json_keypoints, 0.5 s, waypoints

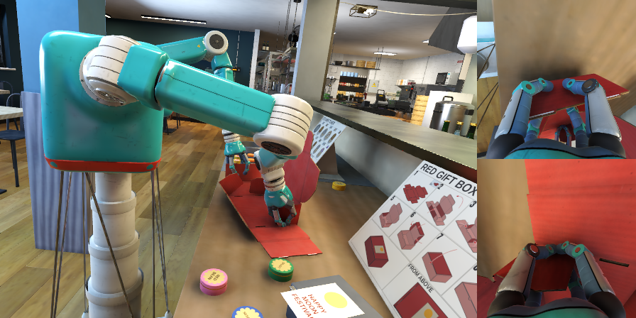R 495 -144 775, 37 0 -93, -65 71 -26, 1, tips 0 -7 122, 7 0 121, 0 7 122, -7 0 122. L 443 177 828, 27 -20 -94, 71 70 5, 30, tips 0 22 123, 16 0 122, 0 -22 123, -22 0 123. Base. Camera 87 -877 1180, 30 92 -26, 95 -29 10
{"right": {"points": [451.3, -143.4, 886.4, 502.0, -151.2, 777.5, 488.5, -136.5, 772.1], "thumb": [0.0, -7.1, 121.5], "index": [6.9, 0.0, 121.4], "middle": [0.0, 7.0, 122.1], "ring": [-7.3, 0.0, 122.1]}, "left": {"points": [411.2, 201.2, 941.0, 461.2, 194.3, 829.2, 425.6, 159.0, 826.8], "thumb": [0.0, 21.7, 123.4], "index": [15.9, 0.0, 122.0], "middle": [0.0, -21.9, 123.4], "ring": [-21.5, 0.0, 123.4]}, "base": [0.0, 0.0, 0.000]}

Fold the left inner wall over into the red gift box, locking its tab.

{"right": {"points": [451.6, -142.7, 869.1, 499.7, -150.5, 759.0, 486.6, -136.2, 754.1], "thumb": [0.0, 7.1, 112.4], "index": [-15.1, 0.0, 106.7], "middle": [0.0, -15.6, 106.5], "ring": [15.7, 0.0, 107.1]}, "left": {"points": [413.5, 185.9, 935.3, 462.3, 192.0, 822.9, 427.2, 156.4, 817.0], "index": [20.3, 0.0, 122.9], "middle": [0.0, -23.0, 123.3], "ring": [-21.7, 0.0, 123.4]}, "base": [-0.1, 0.0, 0.000]}
